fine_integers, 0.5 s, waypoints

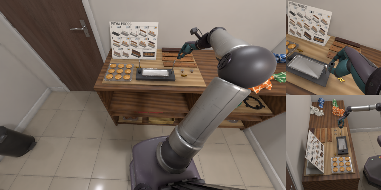R 606 -221 197, 9 44 -89, 98 -21 0, 8, tips 15 31 124, 15 63 126, 7 45 63, -10 42 56, -22 42 51. Base. Camera 15 139 600, 60 -10 -80, -17 -98 0
60585,-22130,19739,-21792,-17565,-5176,793,1514,3106,12424,1519,6258,12558,676,4540,6258,-999,4246,5608,-2186,4196,5069,0,0,0

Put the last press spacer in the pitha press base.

60883,-20037,18884,-21788,-17561,-5180,0,1533,4232,12125,1676,5202,12240,674,4542,6249,-1010,4266,5594,-2134,4153,5096,1,0,0
